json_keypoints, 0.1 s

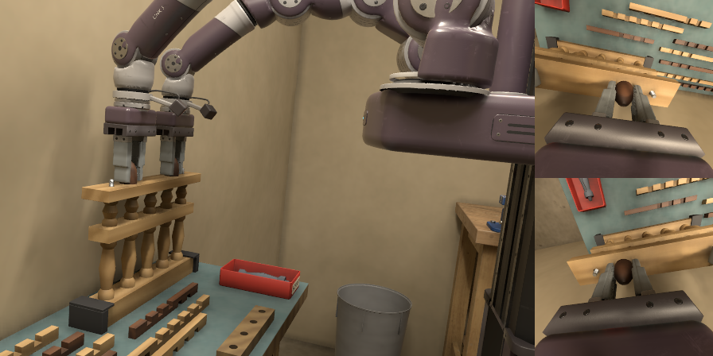R 566 -93 259, 0 0 -100, 1 100 0, 30. L 567 69 260, 0 0 -100, 1 100 0, 30. Base. Camera 97 793 382, 27 -95 -13, -96 -28 9
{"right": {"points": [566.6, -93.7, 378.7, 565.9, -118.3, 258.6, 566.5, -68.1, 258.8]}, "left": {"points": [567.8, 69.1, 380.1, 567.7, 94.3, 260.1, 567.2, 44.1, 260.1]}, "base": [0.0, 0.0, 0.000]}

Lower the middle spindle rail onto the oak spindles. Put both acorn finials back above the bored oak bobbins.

{"right": {"points": [567.1, -96.7, 388.6, 566.6, -106.2, 268.5, 566.8, -86.2, 268.6]}, "left": {"points": [568.2, 72.4, 390.0, 567.9, 82.7, 270.0, 567.7, 62.3, 270.0]}, "base": [0.1, 0.0, 0.000]}
